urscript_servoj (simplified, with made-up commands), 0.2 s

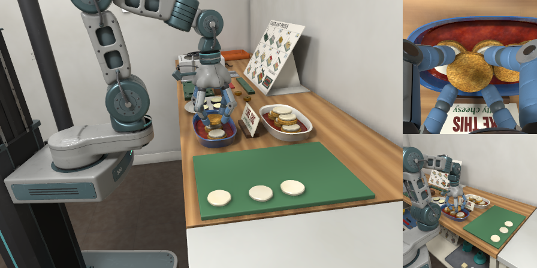R joints -11 -7 -15 132 0 63 -37, 450 107 70, 0 0 -100, 56 83 0, 54, tips 0 -37 157, 36 0 157, 0 36 157, -36 0 157. Torso joints 504. Base. Camera 497 -712 390, -10 90 -42, 99 7 -8
servoj([-0.1940, -0.1265, -0.2661, 2.3030, 0.0025, 1.1005, -0.6524])
rq_move(169)
set_thumb([0.000, -0.037, 0.157])
set_index([0.036, 0.000, 0.157])
set_middle([0.000, 0.036, 0.157])
set_ring([-0.036, 0.000, 0.157])
set_torso([0.504])
set_base([0.000, 0.000, 0.0000])

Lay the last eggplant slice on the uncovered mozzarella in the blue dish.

servoj([-0.1917, -0.1259, -0.2657, 2.3067, 0.0008, 1.0967, -0.6538])
rq_move(173)
set_thumb([0.000, -0.036, 0.157])
set_index([0.034, 0.000, 0.156])
set_middle([-0.001, 0.033, 0.156])
set_ring([-0.033, 0.000, 0.156])
set_base([0.000, 0.000, 0.0004])
